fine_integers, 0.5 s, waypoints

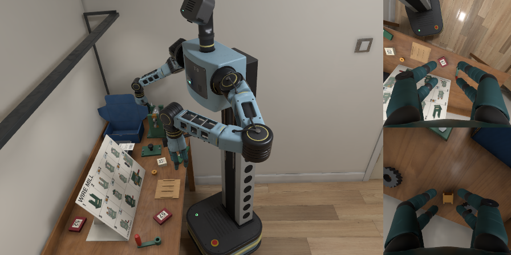R 232 -622 855, 0 0 -100, 100 0 0, 37, tips 19 -27 131, 19 26 131, -19 26 131, -19 -26 131. L 330 235 1140, -1 0 -100, 16 99 0, 37, tips 19 27 131, 19 -26 131, -19 -26 131, -19 26 131. Base. Camera 598 1009 1897, -32 -74 -59, -89 45 -8
23237,-62203,85454,22240,22159,-1,3673,1861,-2651,13116,1857,2643,13115,-1857,2587,13107,-1857,-2619,13112,33014,23528,114040,-2543,-31251,-59,3699,1857,2671,13132,1857,-2648,13108,-1857,-2627,13144,-1857,2638,13094,0,0,0

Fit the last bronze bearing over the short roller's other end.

23411,-61596,82031,22462,21953,-6,3671,1861,-2608,13108,1857,2681,13068,-1857,2617,13109,-1857,-2616,13111,32984,23511,114053,-2544,-31260,-51,3732,1857,2674,13129,1857,-2612,13081,-1857,-2660,13150,-1857,2563,13142,8,15,0
